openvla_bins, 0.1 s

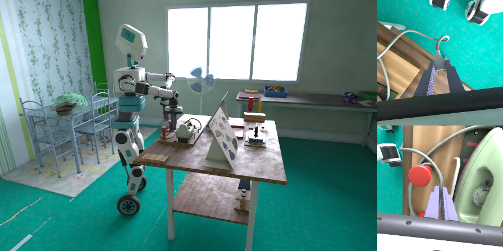R -111 19 1824, 0 95 32, 96 8 -25, 7. L -196 -60 2065, 3 95 31, -50 -25 83, 26. Base. Camera 679, 0 -95 -32

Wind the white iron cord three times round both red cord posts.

128 128 129 129 128 127 35 127 134 112 128 143 133 33 128 128 128
